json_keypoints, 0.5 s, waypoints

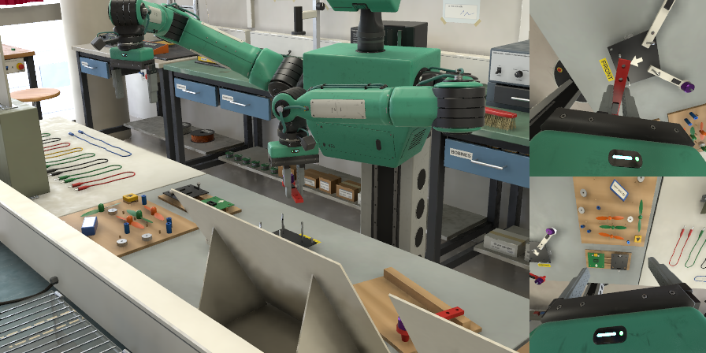R 536 -415 325, 0 0 -100, 0 -100 0, 110. L 474 18 126, 0 0 -100, 71 -71 0, 17. Base. Camera 1688 824 680, -76 -56 -33, -58 81 -4
{"right": {"points": [536.5, -415.1, 445.4, 536.2, -349.9, 325.5, 536.2, -479.9, 325.3]}, "left": {"points": [473.7, 17.7, 246.3, 486.7, 4.9, 126.3, 460.6, 30.9, 126.3]}, "base": [0.0, 0.0, 0.000]}

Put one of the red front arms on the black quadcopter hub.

{"right": {"points": [536.6, -415.0, 445.5, 536.3, -349.8, 325.6, 536.3, -479.8, 325.4]}, "left": {"points": [450.8, -32.1, 212.8, 455.9, -40.6, 92.8, 445.6, -23.5, 92.8]}}
